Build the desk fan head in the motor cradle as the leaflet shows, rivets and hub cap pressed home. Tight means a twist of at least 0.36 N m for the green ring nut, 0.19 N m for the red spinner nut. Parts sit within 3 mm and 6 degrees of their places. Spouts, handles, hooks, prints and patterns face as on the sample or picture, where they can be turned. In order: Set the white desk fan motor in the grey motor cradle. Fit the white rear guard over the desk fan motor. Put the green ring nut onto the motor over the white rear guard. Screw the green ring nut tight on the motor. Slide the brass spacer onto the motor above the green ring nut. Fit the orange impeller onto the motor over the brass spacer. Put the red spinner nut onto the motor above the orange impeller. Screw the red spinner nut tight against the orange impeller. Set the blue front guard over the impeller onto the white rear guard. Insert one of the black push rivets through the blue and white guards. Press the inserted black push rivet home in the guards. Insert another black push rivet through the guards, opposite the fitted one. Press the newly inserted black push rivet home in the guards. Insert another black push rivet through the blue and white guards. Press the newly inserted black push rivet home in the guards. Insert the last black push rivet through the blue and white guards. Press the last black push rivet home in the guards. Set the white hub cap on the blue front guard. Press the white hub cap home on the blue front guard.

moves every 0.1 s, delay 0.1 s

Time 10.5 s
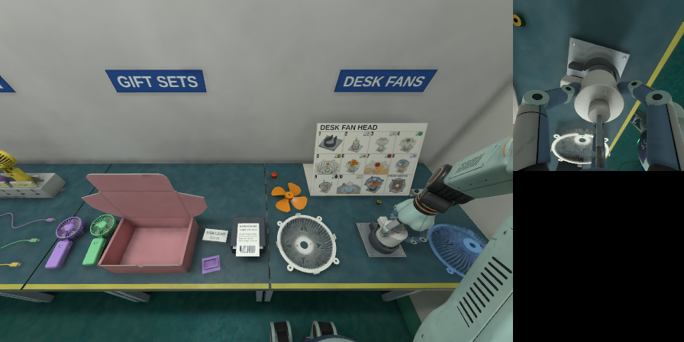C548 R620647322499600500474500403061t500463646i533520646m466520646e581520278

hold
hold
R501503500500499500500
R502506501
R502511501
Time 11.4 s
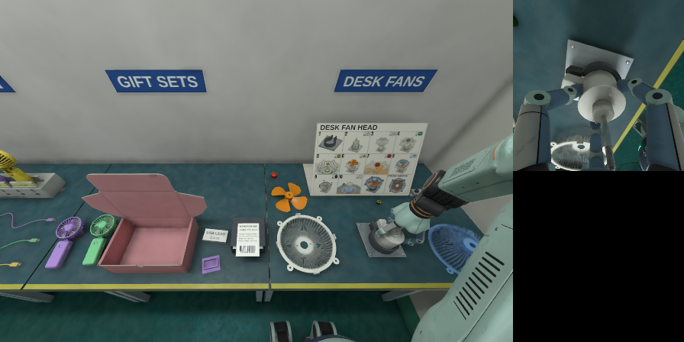C548 R621654322499600500475500403060t500467645i536517646m462515646e584523282

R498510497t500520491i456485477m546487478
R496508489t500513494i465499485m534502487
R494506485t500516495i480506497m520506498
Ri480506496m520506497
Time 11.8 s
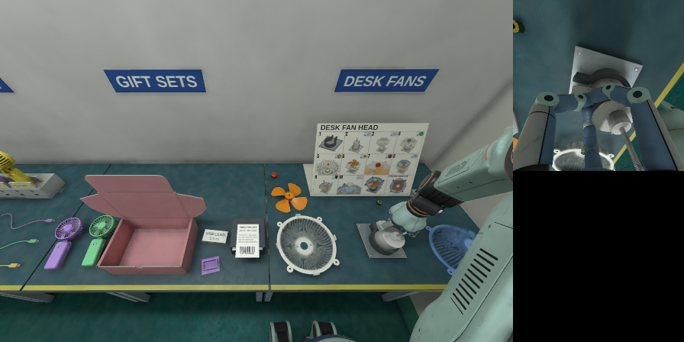C548 R622656325500600501475502403014t500487637i511489631m489489631e585525282

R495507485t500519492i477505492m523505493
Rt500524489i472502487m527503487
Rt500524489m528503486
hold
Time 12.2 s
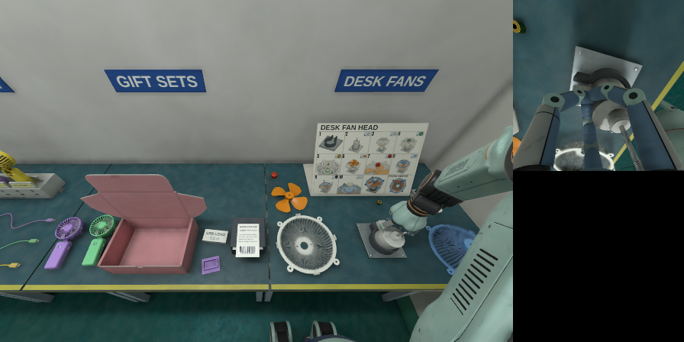C548 R622655325501600502475502403013t500488640i510488636m490487635e585525282

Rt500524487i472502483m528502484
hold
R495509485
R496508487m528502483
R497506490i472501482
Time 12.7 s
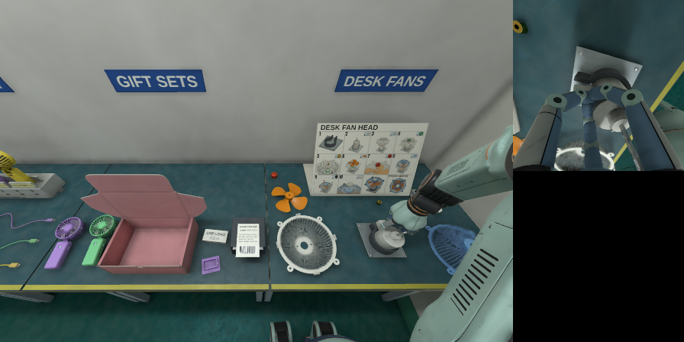C548 R622655326501600502476502403012t500489642i510488637m490488637e585524282

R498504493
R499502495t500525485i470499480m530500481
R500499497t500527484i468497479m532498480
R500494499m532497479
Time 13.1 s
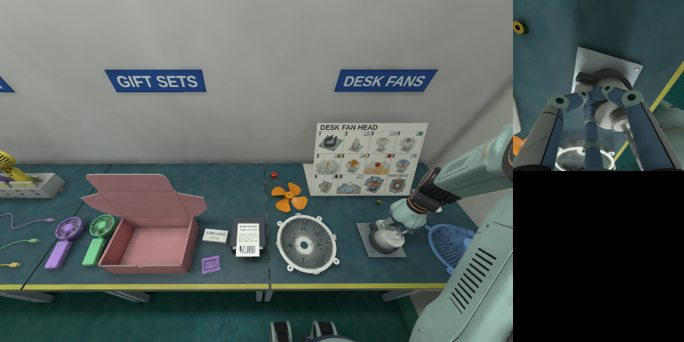C548 R623654327500600501475501403007t500492643i509491639m490491638e585525283

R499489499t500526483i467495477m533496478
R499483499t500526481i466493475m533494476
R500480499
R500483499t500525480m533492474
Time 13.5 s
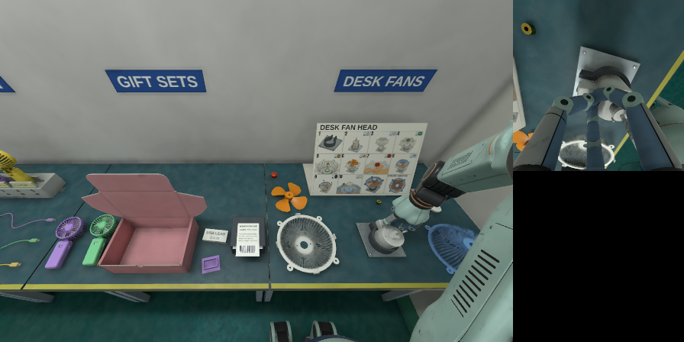C548 R622649328500600500476500403001t500496644i509494641m491494640e584524283

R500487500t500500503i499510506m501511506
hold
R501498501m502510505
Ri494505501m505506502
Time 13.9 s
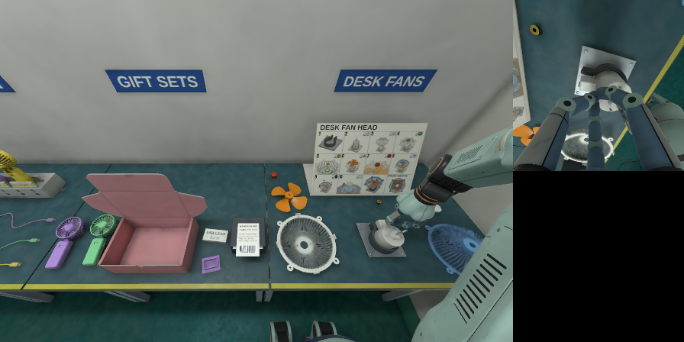C548 R622644328499600500475500403002t500494647i511500646m489500646e582521280

Ri493501500m506501500
R500500500t500497499i497501499m502501499
Rt500485499i508507499m491507499
Rt500479499i519513499m481513499
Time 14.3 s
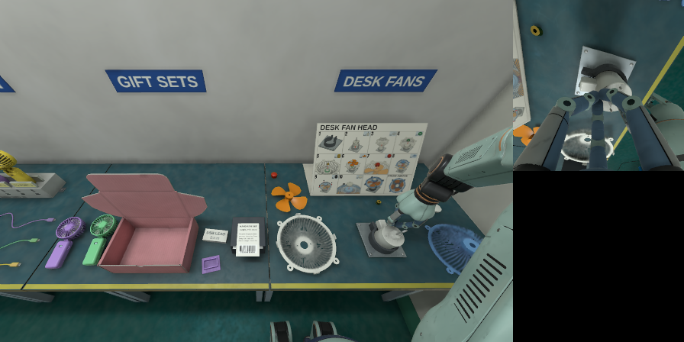C548 R623644328499600500475500403002t500493647i509504647m491504647e582521280

Rt500470500i529518500m471517500
Rt500466501i533519500m468519500
Rt500471500
hold
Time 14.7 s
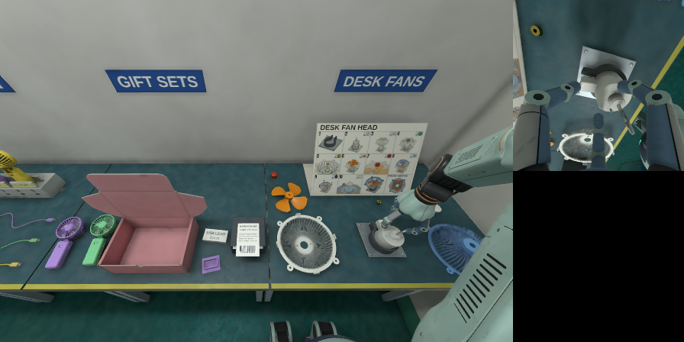C548 R623644328499600500475500403075t500455648i540523647m460523647e582521280

Rt500493499
hold
Ri501501500
Rm499500500
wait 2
R499499497500496500500
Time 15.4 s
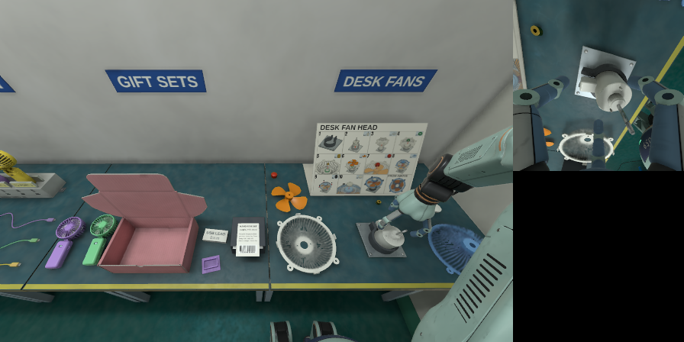C548 R623644328499600500475500403096t500444647i548528647m452528647e582521280

R498499493500491500500
R498498488500483500500
R497497484500475500500
R496497485501466500500
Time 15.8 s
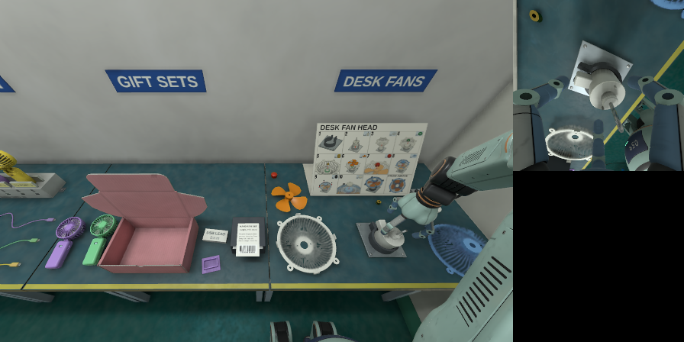C548 R622644324500600500494500400096t500444647i548528647m452528647e581520278

R497498488501459501500
R499499493500455500500
R500500497500453500500
R499500498500452500500
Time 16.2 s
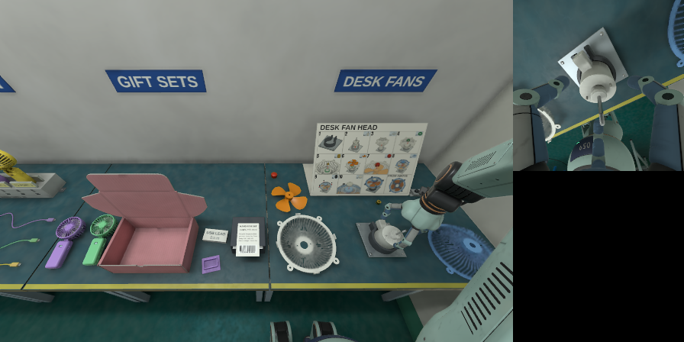C548 R621643320500600500554500416096t500444647i548528647m452528647e580518275

R499500498500451500500
R499500498500451501500
R500500498500451501500
R500500499501452500500
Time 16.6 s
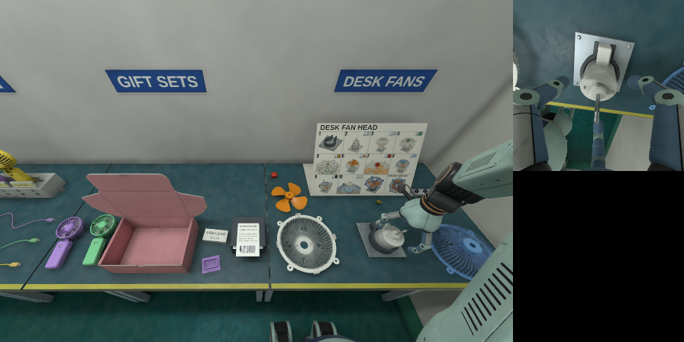C548 R621643319499600500597500475096t500444647i548528647m452528647e580517275

R500500499501452500500
R499500498500451501500
R499500498500453501500
R500501499502455500500
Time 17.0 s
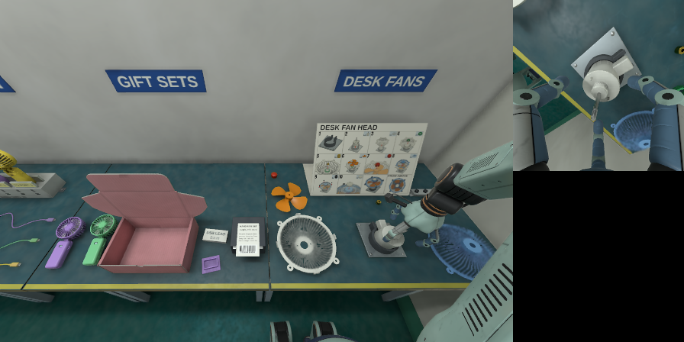C548 R620643318499600500589501546096t500444647i548528647m452528647e580517274

R500501499504457499500
R500501498506462498500
R500501498508468498500
R500501499509473497500
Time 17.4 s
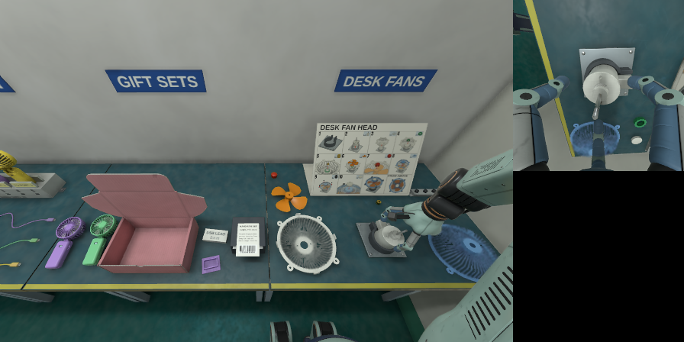C548 R620643318500600507546494588096t500444647i548528647m452528647e579516273

R500501500508478496500
R500501500506485497500
R500501500504490498500
hold
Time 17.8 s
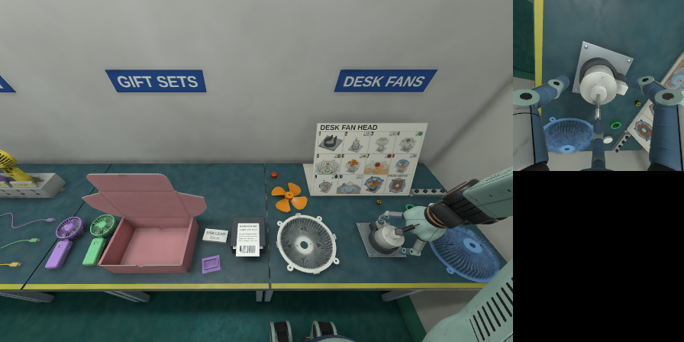C548 R620644318501599517518483597096t500444647i548528647m452528647e578515270

hold
hold
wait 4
R500503500t500505500i496498500m504498500
R500507501
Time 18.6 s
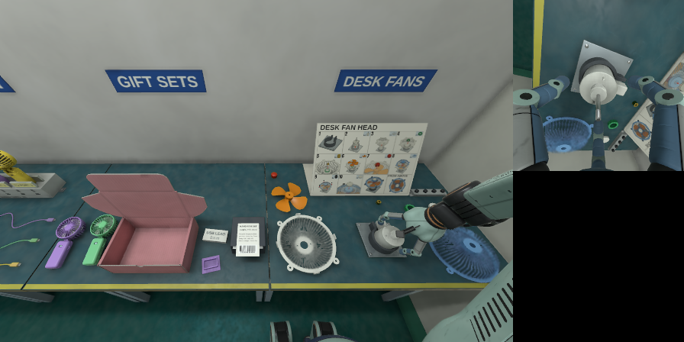C548 R620644318502598518516482597096t500444647i548528647m452528647e578515270

R500512502t500499500i499500500m501499500
R500515503t500509499i488493499m512493499
R500516503t500501500i499499500m501499500
R500515503t500512499i487492498m514492498
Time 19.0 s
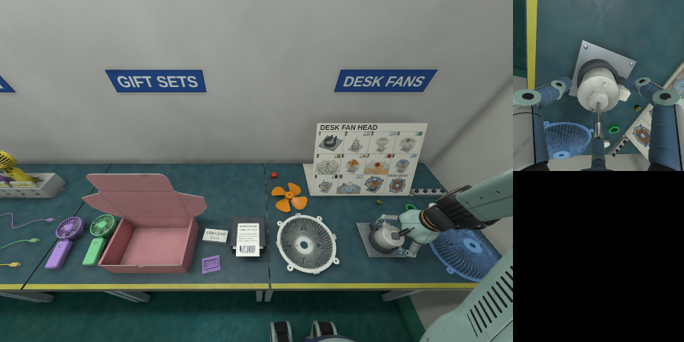C548 R620649319501598518516482597080t500451646i541524647m459523646e581517273

R500511502t500497500i504502500m496503500
R500507501
hold
R500501500
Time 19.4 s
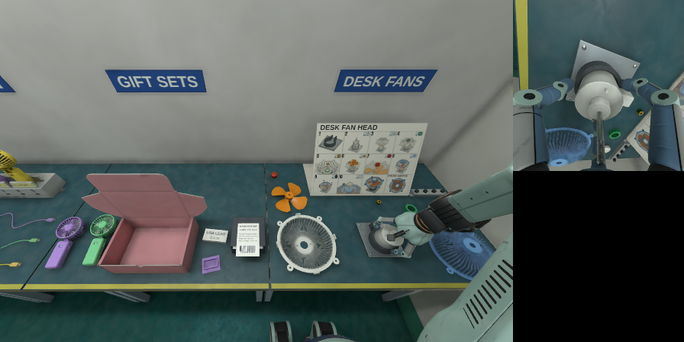C548 R620654320502598518516482597082t500450646i542524646m458525646e583519276

hold
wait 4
Rt500512500i490494500m510494500
hold
Rt500512500i490494500m510494500
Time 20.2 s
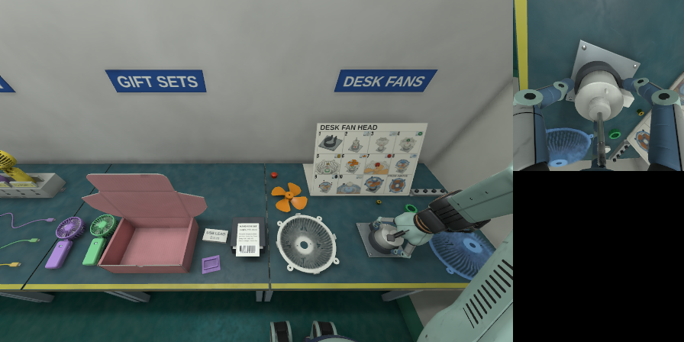C548 R620654320502598518516482597075t500455646i539523647m461523646e583519276

Rt500504499i494497499m506496499
Rt500514496i481489494m519489494
Rt500527490i466480484m534480484
Rt500533486i459476476m541476477
Ri459477477
hold
Rt500531487
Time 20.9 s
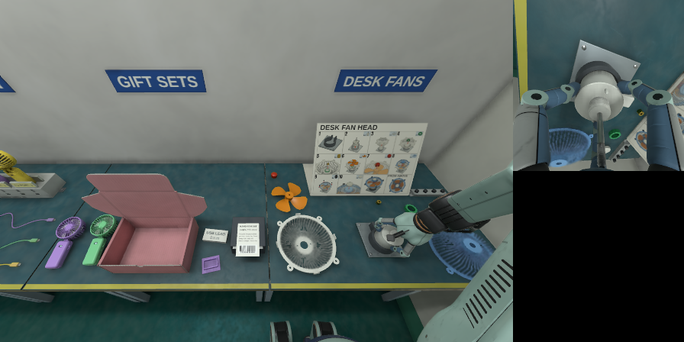C548 R620654320502598518516482597061t500463645i534519646m466519646e584520276

Rm541477478
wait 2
R500500501498500500500
R500500502495500501500
R500500503493500501500
R501500503491500501500
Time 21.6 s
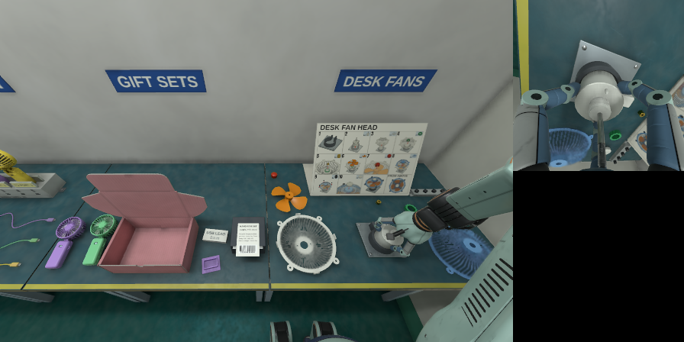C548 R620654320501599514516486598061t500463645i534519646m466519646e584520277

R501500503492500501500
R501499502494500501500
R500499501496500500500
hold
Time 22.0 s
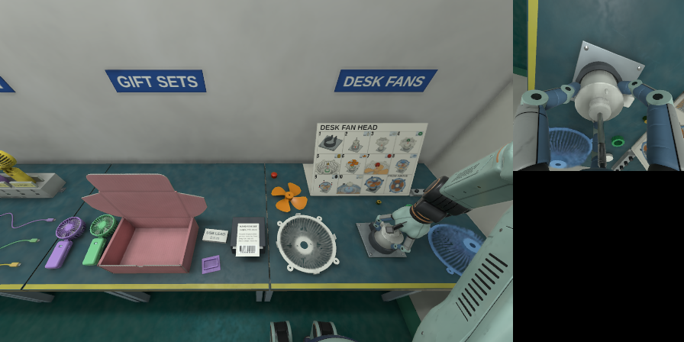C548 R621654321499600503516497599061t500463645i534519646m466520646e584522280

R500500499500500500500
hold
hold
R500502500
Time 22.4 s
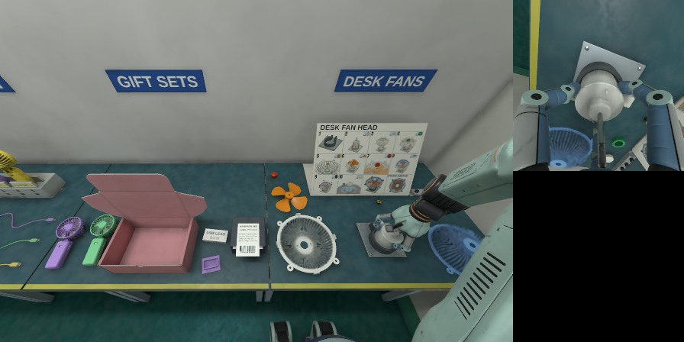C548 R621654321500600502516498599061t500463645i534519646m466520646e584523281

R500504500
R500505500500501500500
R500505500
Ri459478477m541478477
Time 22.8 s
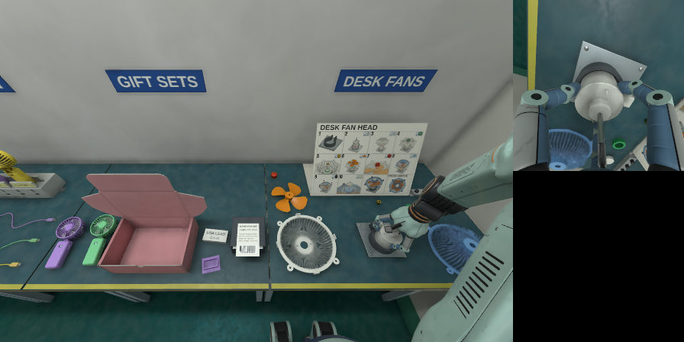C548 R621656321499600502517498599061t500463645i534519646m466520646e585523282

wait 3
R500500500t500524492i467482486m533482486
Rt500508498i488493497m512494497
Rt500499500i501500500m499500500
Rt500497500i502501500m498501500
Rt500496500i504502500m496502500
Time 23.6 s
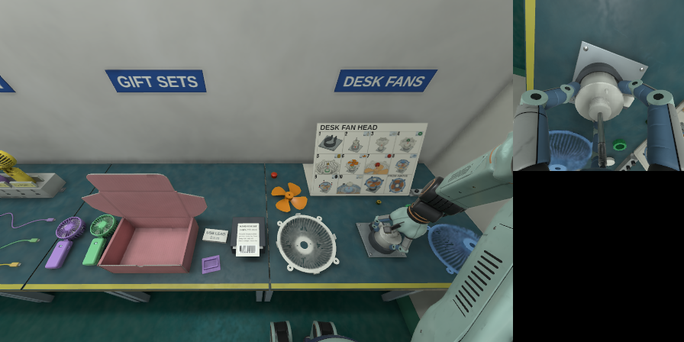C548 R621657321500600502517498598064t500462645i535520646m465520646e585524282

Rt500488500i509506500m491505500
Rt500489501
Rt500493501i505504500
Ri501501500m498501500
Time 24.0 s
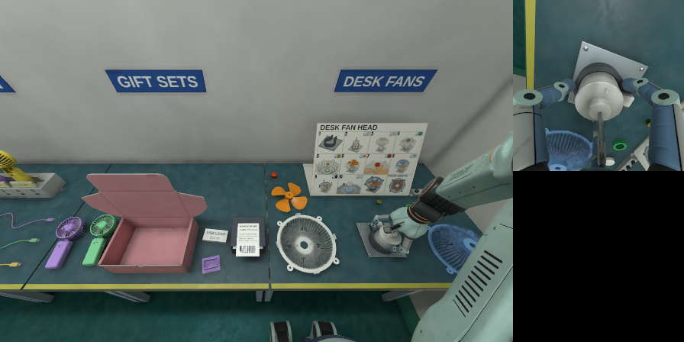C548 R621657321500600502517498598082t500451646i543525646m458525646e585524282

hold
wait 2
R500497500t500512500i490494500m511494500
R500492500
R500483499t500512500i490494500m510494500
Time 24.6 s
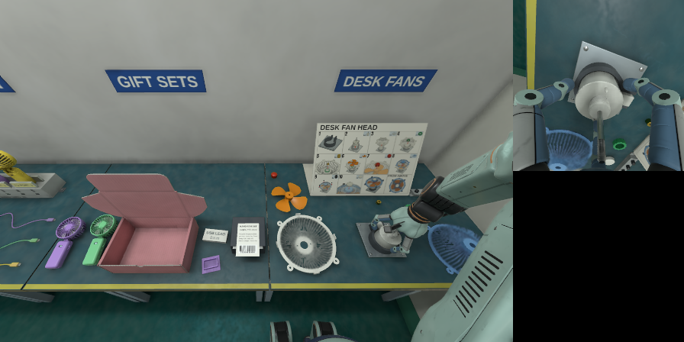C548 R621656321499600502517498598075t500455647i540523646m461523646e585524282

R500473499t500512500i490494500m510494500
R500463500t500501500i499499500m501499500
R499458500t500507498i491495498m509495498
R495462501499499501500t500505500i496498500m504498500
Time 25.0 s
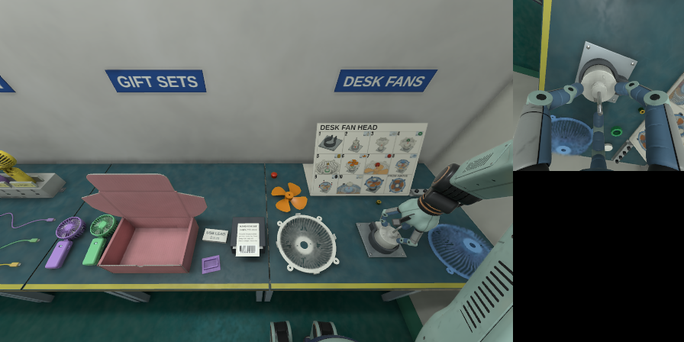C548 R621642321500600503517497598056t500465647i532518646m469518646e580518276

R489469504498497502500t500504500i492495500m508495500
R477485508497495503500t500503501i498499501m502499501
R466500512496493504500t500504500i497498500m503498500
R456513515495491506500t500510497i489494496m511494496
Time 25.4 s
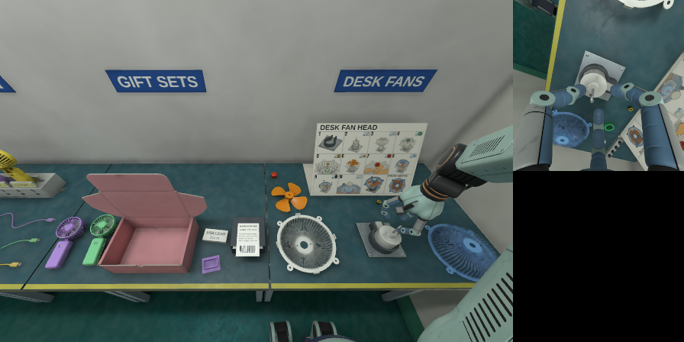C548 R613632324497600499512501599042t500471647i525514646m475514646e574514271

R450520517494490508500t500522491i473485486m526485486
R447523518494489509500t500504499i494497499m505497499
R446524518495489509500t500492504i509505505m491505505
R447525517495489509500t500487505
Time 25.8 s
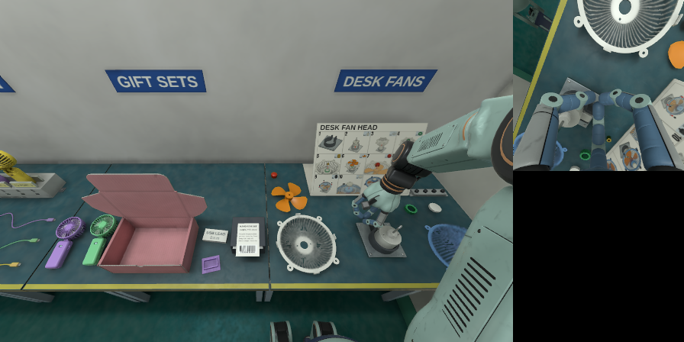C548 R590641331487598489496511599011t500484643i510506641m490506641e572518279

R451524516496490509500i509505503
R461522512497493507500
R472519507498495505500
R483513503500497503500
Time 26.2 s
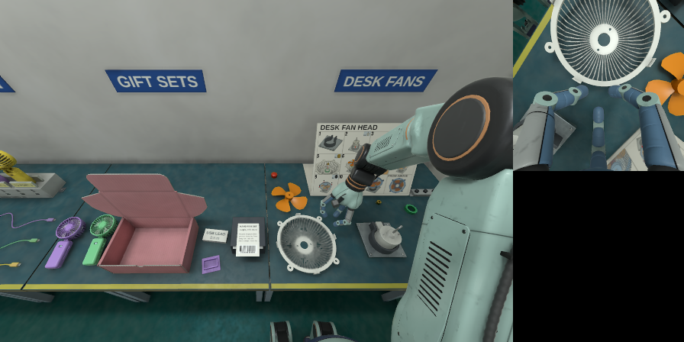C548 R571651336478596480481516597036t500474646i522513646m478513647e568526291

R493508501500499502500
R498504500
R500502500
hold
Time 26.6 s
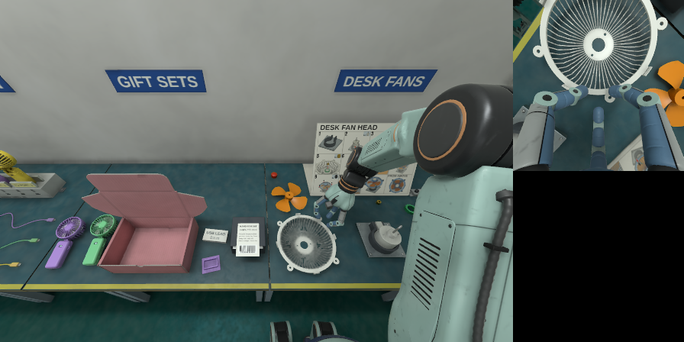C548 R567654337476595479479516596036t500474646i522513646m478513647e567529294

hold
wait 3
R498505499
R496510498
R495516497501499500500
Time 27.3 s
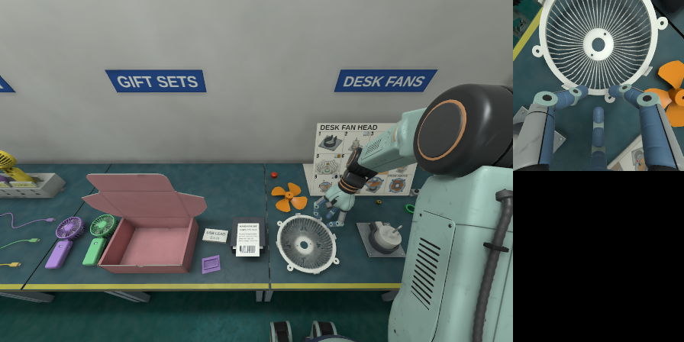C548 R567655337476595479479516596036t500474646i522513646m478513647e568529295

R495519496
R496518496
R496516496
R497512497
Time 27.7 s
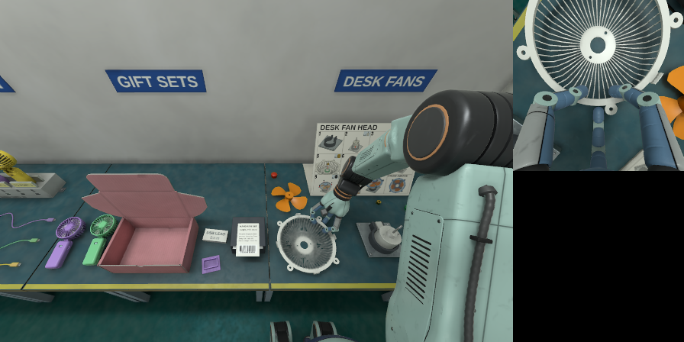C548 R565662335477595480478515596036t500474646i522513646m478513647e567532298

R498507499
R499503499
hold
hold
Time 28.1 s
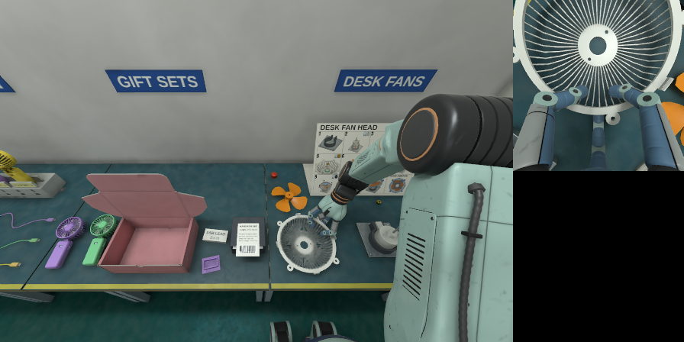C548 R564666334477595480478515596036t500474646i522513646m478513647e567534300

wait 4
Rt500504500i496498500m505497500
hold
Rt500504500i496498500
Rt500504500i496498500m505497499
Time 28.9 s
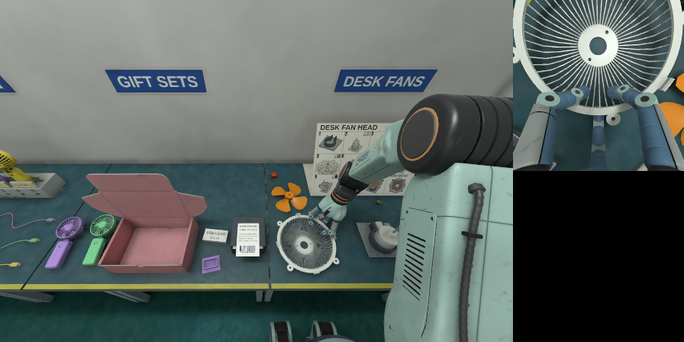C548 R564666334477595480478515596029t500477646i519511646m481511647e567534299

Rt500504500i496498500m505497499
Rt500504500i496498500m504497500
Rt500504500i496497500m504498500
Rt500504500i496497500m504498500
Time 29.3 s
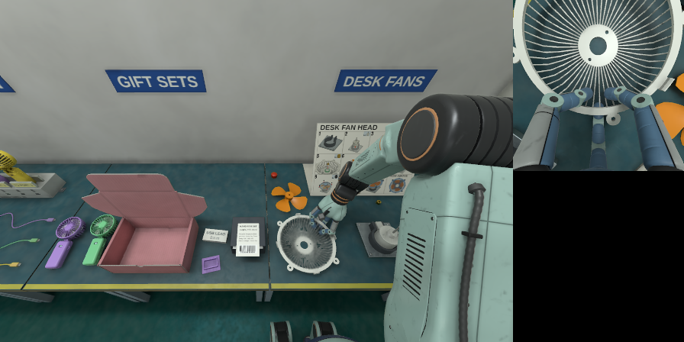C548 R564666334477595480478515596018t500482646i515509646m486508646e567534299

Rt500504500i496497500m504498500
Rt500504500i496498500m504498500
Rt500504500i496498500m499500500
Rt500504500i496498500m499501500
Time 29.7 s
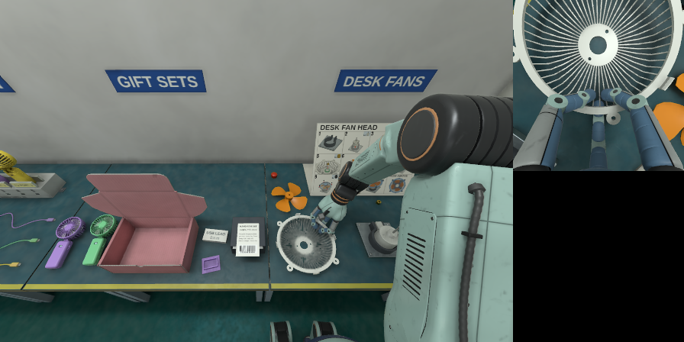C548 R564666334477595480478515596009t500487646i511506647m490506647e567534299

Rt500504500i496497500m499501500
Rt500504500i495497500
Rt500504500i495497500
Rt500505500
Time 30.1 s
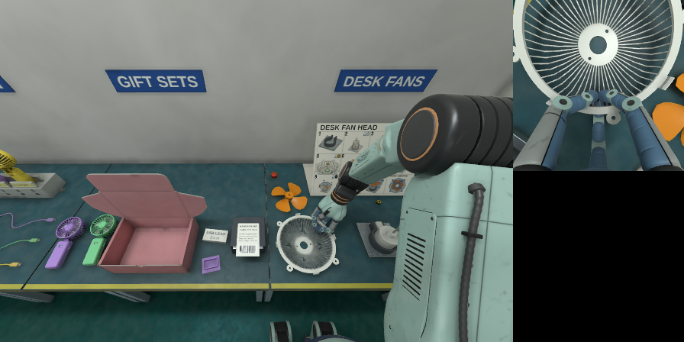C548 R564666334477595480478515596004t500491647i507504647m489507647e567534299

Rt500506497i491495495m508495496
Rt500514492i481489486m518489489
Rt500516489i477486482m522487485
Rt500519487i475485478m524486482
